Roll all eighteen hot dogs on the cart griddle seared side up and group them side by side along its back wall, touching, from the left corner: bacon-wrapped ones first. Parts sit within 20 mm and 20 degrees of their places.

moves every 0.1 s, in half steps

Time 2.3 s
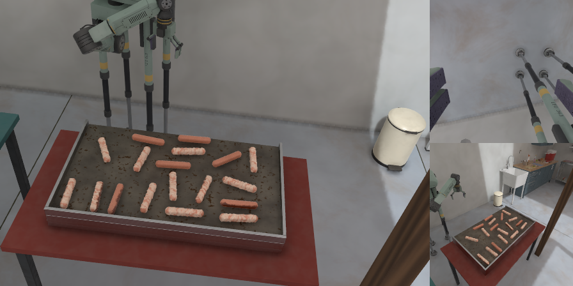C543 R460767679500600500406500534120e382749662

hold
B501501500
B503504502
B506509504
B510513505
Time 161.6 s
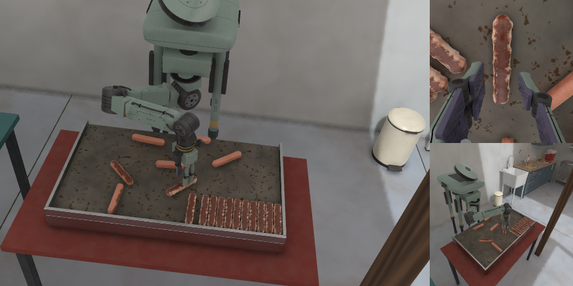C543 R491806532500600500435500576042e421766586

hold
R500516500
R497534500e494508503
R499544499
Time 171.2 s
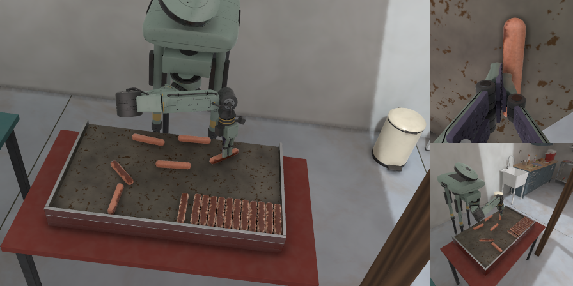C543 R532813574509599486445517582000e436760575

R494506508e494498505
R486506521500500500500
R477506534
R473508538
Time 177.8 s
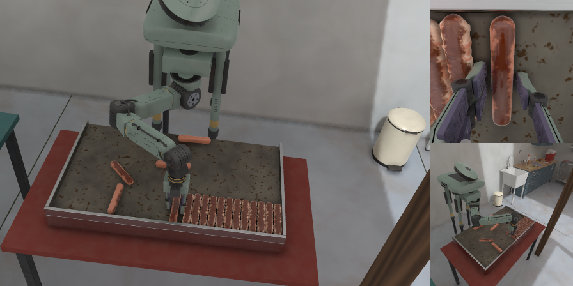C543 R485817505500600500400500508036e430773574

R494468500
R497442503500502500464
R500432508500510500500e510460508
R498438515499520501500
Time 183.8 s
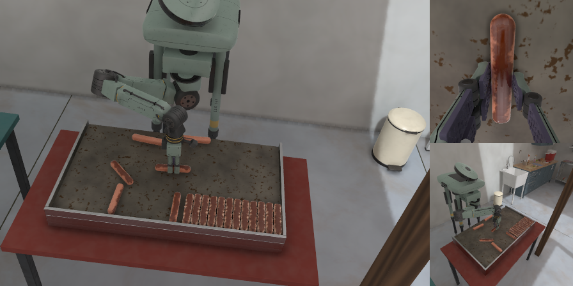C543 R481817554501600500499500600026e408763608

hold
hold
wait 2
R500472500
R499444499
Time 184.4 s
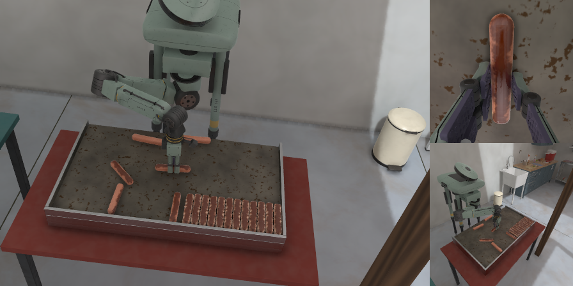C543 R481815554501600500499500600024e408762608

R497440494499490501500
R498458489500480500500
R495474480501470501500e508498485
R493482471501464501500e507504480
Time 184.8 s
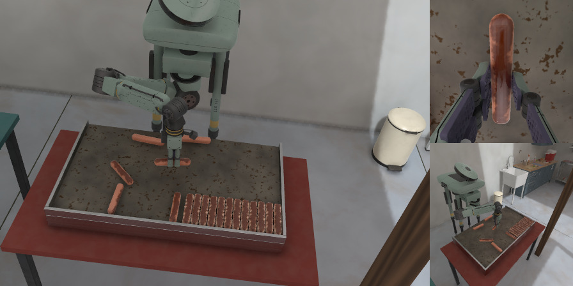C543 R480806551500600500487500599024e410760607

R492486464500460500500
R490492460500460500500
R489494456500458500500
R489494456500458500500
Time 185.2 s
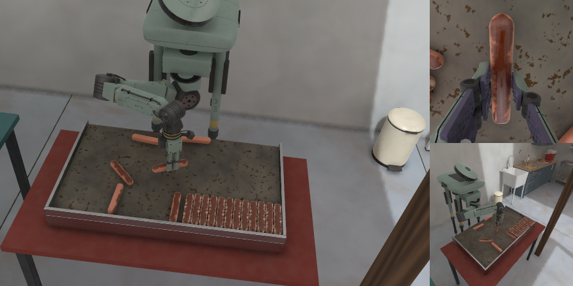C543 R478803543500600501459499591024e411764601

R491496457500460500500
R490498460499460501500
R489498458499460501500e511502482
R489500458500460500500e513482491
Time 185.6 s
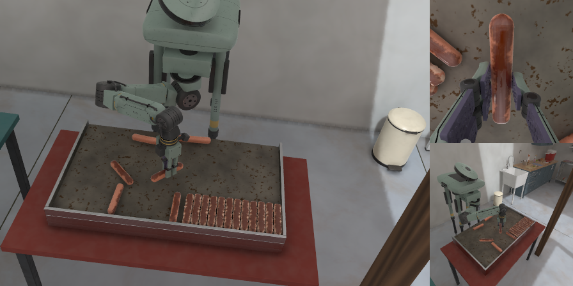C543 R476803535500600501434499575024e414767595

R491500457500460500500e513482491
R491500457497460500500
R489502456497460500500
R491504457500460500500
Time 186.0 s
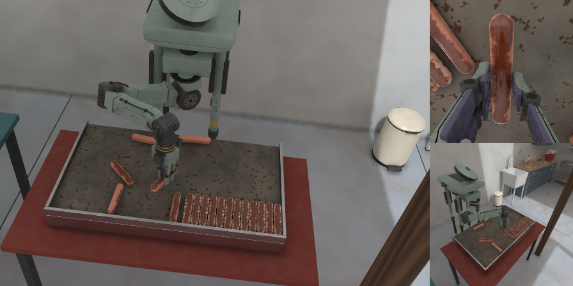C543 R474803526500600500416500554024e416766591

R489506458500460500500
R490508460500458500500e515496484
R489508461499458501500e515482492
R493506466499460501500e513488491
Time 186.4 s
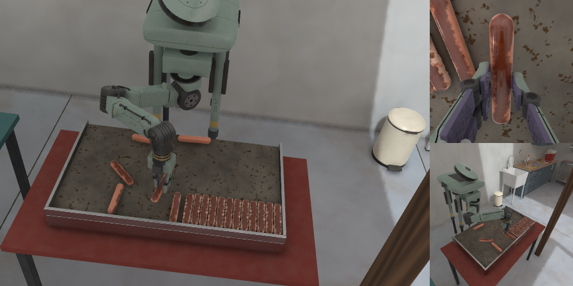C543 R472804517500600501404500527024e420766587

R494510476497466500500
R496514484499474499500
R499508493500486500500
hold
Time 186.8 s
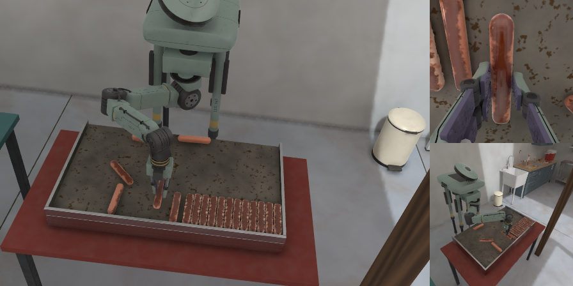C543 R471807513500600501400500508024e421768585

R500500500499500501500
hold
hold
R515510475
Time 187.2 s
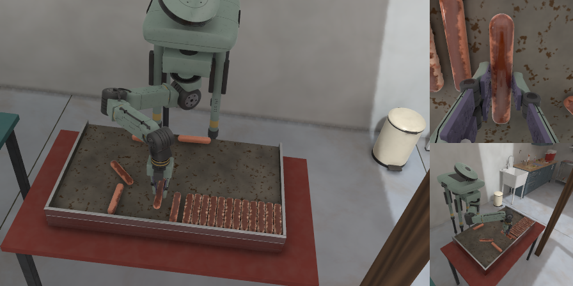C543 R471807513500600500400500508024e421768585

R529522455
R527540459
R515550478e509520483
R513538494499500499500e502514493
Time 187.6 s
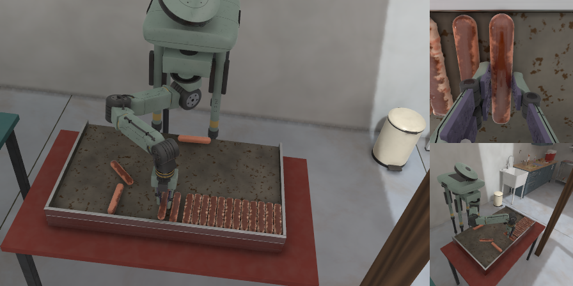C543 R475814506500600500400500508024e425771579

R520522498
R521508500
R516504499500500500512
hold
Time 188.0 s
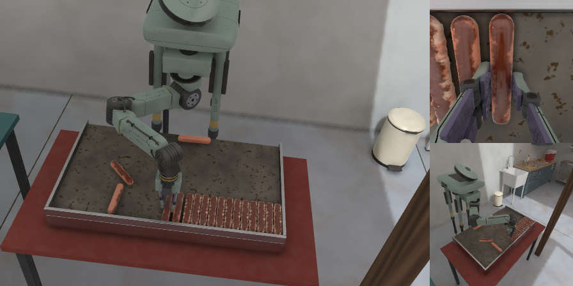C543 R479817506500600500400500508025e426772578

hold
hold
hold
hold
R497500500
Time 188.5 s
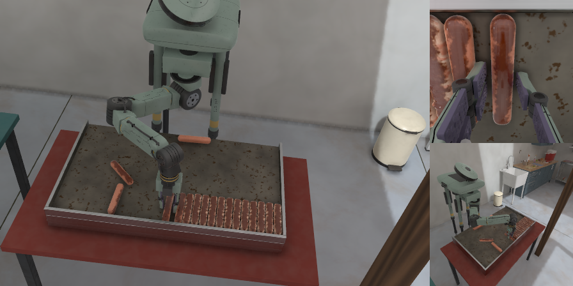C543 R479817506500600500400500508036e426773577

R494494500
R496468501
R497442503500498500503
R490438509500490500500e502468509
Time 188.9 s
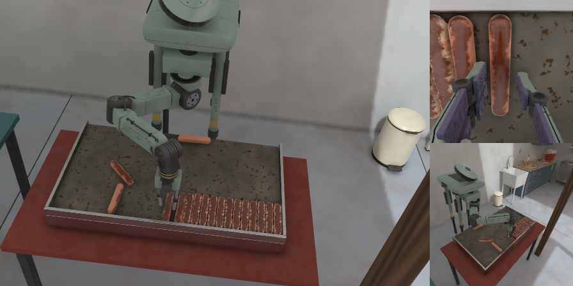C543 R478811506500600500400500508037e427770578

R477452519500482500500
R456468535500474500500
R438478548500468500500
R424486562500466500500e442500570
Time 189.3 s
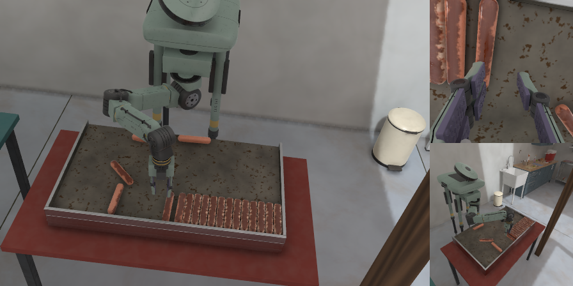C543 R470803513500600500400500490039e421768585

R415490570500466500500e442482585
R409494575501464501500e443486592
R410498574503464500500e448498591
R408504574503464500500e455492598
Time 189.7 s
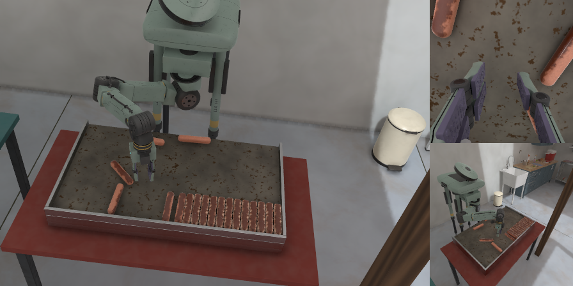C543 R452802527500600499406500466039e409766603

R409506572501464499500e460496599
R416508568500464500500e466512588
R428510558500466500500e475510577
R447516543501470501500e487496560
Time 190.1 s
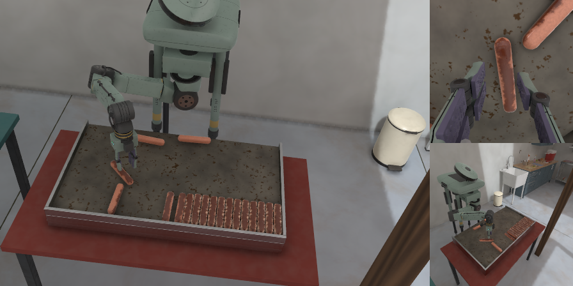C543 R435804541501600499418500443039e402767622

R466518528501478501500e494494538
R482514513503486500500
R494506503
hold
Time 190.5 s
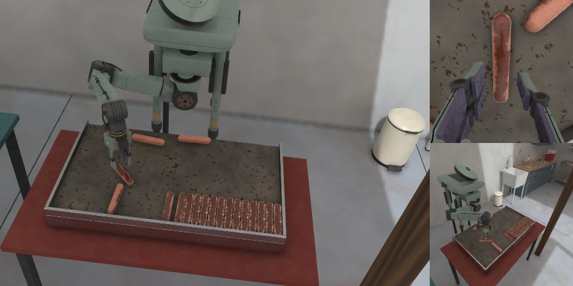C543 R430806545500600500425501434039e401767627

hold
R503516497
R506532495499500501500
R506544495
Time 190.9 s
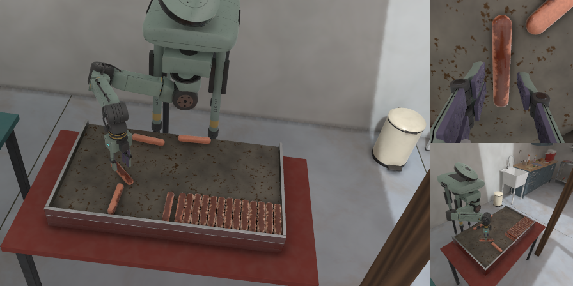C543 R431809544500600500425500434039e400768627

R503542497500500500483
R500534500e496512504
R500526500
R500512500
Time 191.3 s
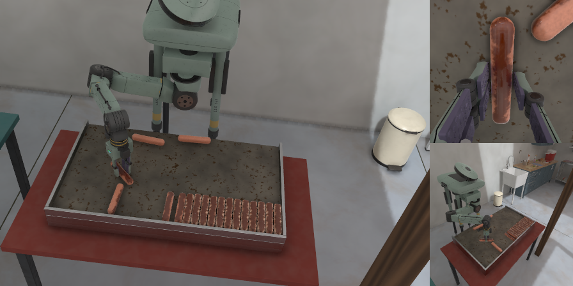C543 R431817544500600500425500434026e399771627

hold
hold
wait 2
R500472500
R501444499500502500500
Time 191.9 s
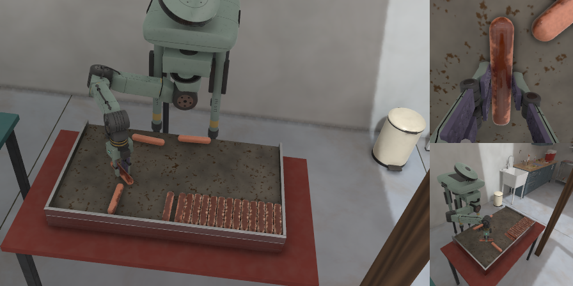C543 R431815544500600500424500434024e400771627

R507436493499510501500
R516452485500518500500e513466485
R530470473500526500500e518466470
R541480462500532500500e522468456
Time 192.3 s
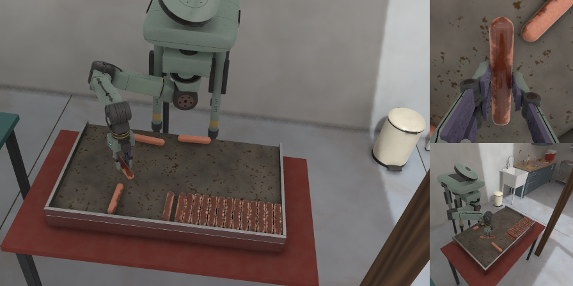C543 R435805541500600500417500444024e402764623

R553486451500534500500e525474444
R558490445500536500500e530474438
R561496445500536500500e534478436
R563498442500536500500e537480437
